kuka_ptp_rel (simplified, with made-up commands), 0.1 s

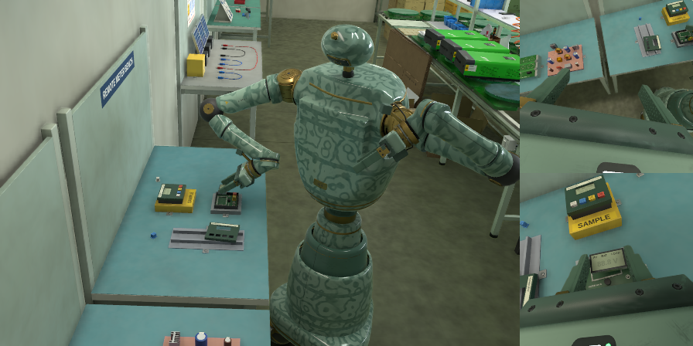R joints 75 45 -134 134 81 -157 48, 311 -333 824, 52 -61 -60, -76 -65 1, 55. L joints 20 84 22 127 -94 87 -53, 408 303 1201, 51 -54 -67, -85 -44 -30, 110. Torso joints 321. Base. Camera 1420 914 1774, -64 -61 -47, -71 70 5

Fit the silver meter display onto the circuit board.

R: PTP_REL {A1 -1.04, A2 0.54, A3 0.11, A4 -0.88, A5 -5.45, A6 3.72, A7 -4.25}
R: GRIP(47.9)
L: PTP_REL {A1 0.07, A2 0.08, A3 0.03, A4 0.08, A5 0.06, A6 -0.02, A7 0.11}
